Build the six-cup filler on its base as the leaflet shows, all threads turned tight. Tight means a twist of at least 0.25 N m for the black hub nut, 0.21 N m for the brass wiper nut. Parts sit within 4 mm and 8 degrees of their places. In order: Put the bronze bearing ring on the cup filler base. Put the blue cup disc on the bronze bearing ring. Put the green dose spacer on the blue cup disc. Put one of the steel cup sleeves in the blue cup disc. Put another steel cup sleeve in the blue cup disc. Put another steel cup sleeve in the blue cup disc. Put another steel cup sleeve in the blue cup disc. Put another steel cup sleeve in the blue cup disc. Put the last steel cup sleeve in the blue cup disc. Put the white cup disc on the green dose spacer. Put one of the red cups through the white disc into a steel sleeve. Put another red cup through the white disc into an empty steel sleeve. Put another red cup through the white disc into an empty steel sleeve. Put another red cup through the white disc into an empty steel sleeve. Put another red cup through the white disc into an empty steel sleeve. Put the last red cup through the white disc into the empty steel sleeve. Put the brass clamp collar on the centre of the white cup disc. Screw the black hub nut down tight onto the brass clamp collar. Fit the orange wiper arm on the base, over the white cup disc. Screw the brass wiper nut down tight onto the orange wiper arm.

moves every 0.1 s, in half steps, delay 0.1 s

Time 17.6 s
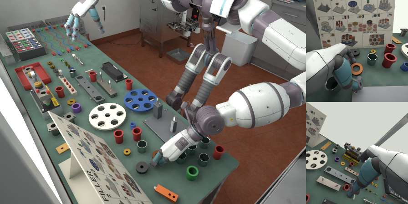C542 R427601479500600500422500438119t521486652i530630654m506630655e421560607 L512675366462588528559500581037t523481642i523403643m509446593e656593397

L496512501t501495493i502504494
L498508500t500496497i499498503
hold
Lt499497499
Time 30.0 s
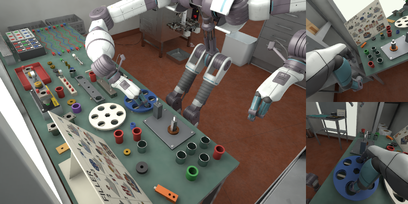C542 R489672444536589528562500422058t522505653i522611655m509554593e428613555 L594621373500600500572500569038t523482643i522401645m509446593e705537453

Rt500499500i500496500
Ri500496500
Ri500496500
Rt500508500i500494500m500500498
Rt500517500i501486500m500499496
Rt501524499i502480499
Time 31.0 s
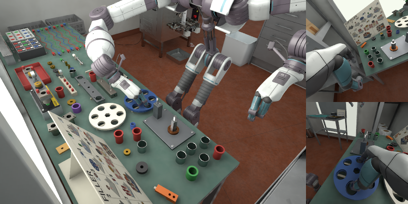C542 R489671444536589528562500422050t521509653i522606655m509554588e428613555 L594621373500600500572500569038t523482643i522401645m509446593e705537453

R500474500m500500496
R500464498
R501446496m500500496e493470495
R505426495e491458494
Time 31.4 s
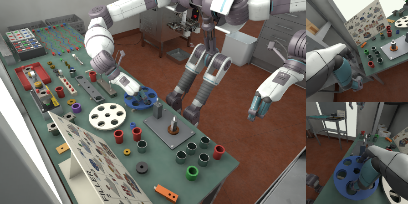C542 R489666444535589528562500422051t521509653i521605655m509554583e427610556 L594621373500600500572500569038t523482643i522401645m509446593e705537453

R508406490e491452488
R513398485i502478498m500502498e493452479
R523398475e499450465
R532406460e506452452
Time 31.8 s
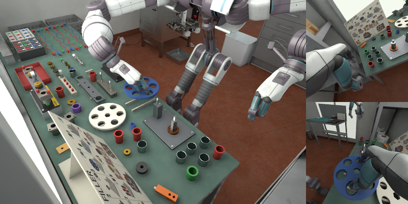C542 R490647442535589528562500422051t521509653i521605655m509554580e425601553 L594621373500600500572500569038t523482643i522401645m509446593e705537453

R543422444e515460435
R557446431e526472421
R565472423e535484413
R566496418e542494411
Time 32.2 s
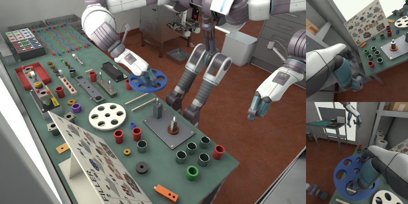C542 R500631430535589529563500422052t521508653i521605655m509556579e428592540 L594621374500600500572500569038t523482643i522401645m509446593e705537453

R566516418e547504412
R566524418e552508415
R567532420e556514419
R565538421e559516424
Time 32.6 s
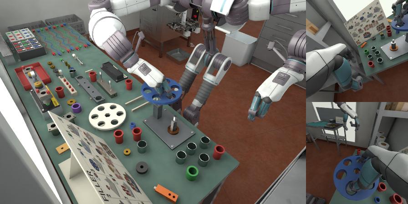C542 R514632412536589529563500422052t521508653i521605655m509556579e438592520 L594622373500600500572500569038t523482643i522401645m509446593e705537453

R555544433e556522437
R541548450e544524456
R524544470e529522473
R510536488e514520489
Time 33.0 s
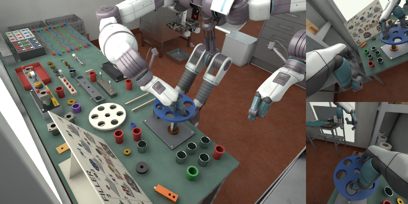C542 R526641398536589529563500422052t521508653i521605655m509556579e450596506 L594622373500600500572500569038t523482643i522401645m509446593e705537453

R500520498e503512497
R498514502e498508502
hold
hold
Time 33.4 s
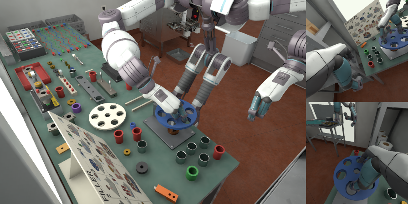C542 R527647396536589529562500422052t521508653i521605655m509556579e452599505 L594621373500600500572500569038t523482643i522401645m509446593e705537453

hold
R498516500
R497530503
R498534502
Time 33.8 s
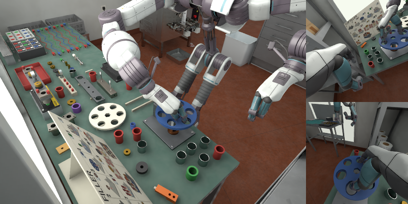C542 R527648396535589528562500422052t521508653i521605655m509556579e452600505 L594621373500600500572500569038t523482643i522401645m509446593e705537453

R498526500500502502500
R500520502
R500514502500500500500
R502510500
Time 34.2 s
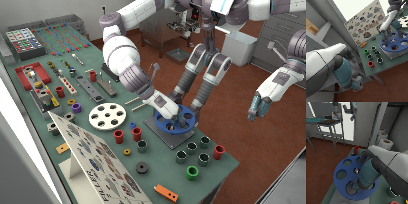C542 R527655397535589528562501421052t521508653i521605655m509556579e453604506 L594621373500600500572500569038t523482643i522401645m509446593e705537453

R503508497
R502506498
R500506500e500496498
hold
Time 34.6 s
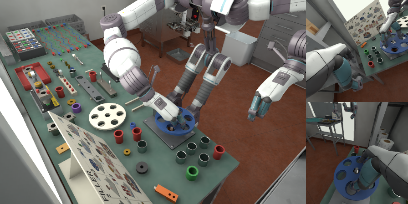C542 R527657396535589528562500422052t521508653i521605655m509556579e454605506 L594621373500600500572500569038t523482643i522401645m509446593e705537453

hold
hold
R500518500
R500538500
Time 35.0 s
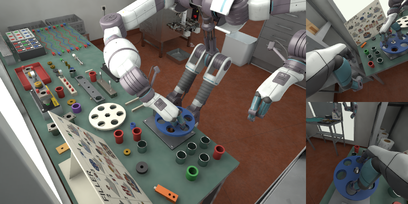C542 R527658396535589528562500422052t521508653i521605655m509556579e453605505 L594621373500600500572500569038t523482643i522401645m509446593e705537453

R502548500
R502542500
R500534500e506514499
R500526500e506508499
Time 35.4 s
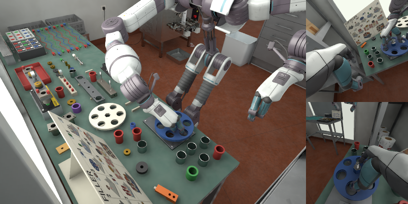C542 R527667396535589529562500422052t521508653i521605655m509556579e455610506 L594621373500600500572500569038t523482643i522401645m509446593e705537453

R502516500e504506499
R502510500
hold
hold
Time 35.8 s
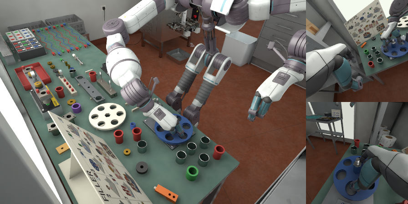C542 R527670396535589528562500422052t521508653i521604654m509556579e456612505 L594621374500600500572500569038t523482643i522401645m509446593e705537453

hold
R500506502 Lt500501501i500499501m500500501
Lt501507506i502491507m499499514
Lt501517509i504480509m498488538
Lt498525508i506474507m499453556
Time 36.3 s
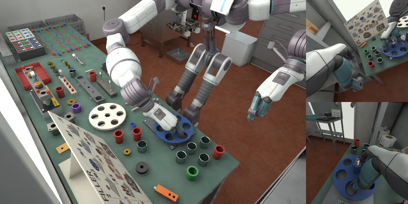C542 R527670396535589528562500422052t522508653i521604654m509556579e456612505 L594621374500600500572500569045t523486647i523395650m508446601e705537453

Lt497523503i508483503m501428545
Lt500513500i507494500m502437522
Lt500506499i505496499m502469502
Lt500503499i503496499m501489499
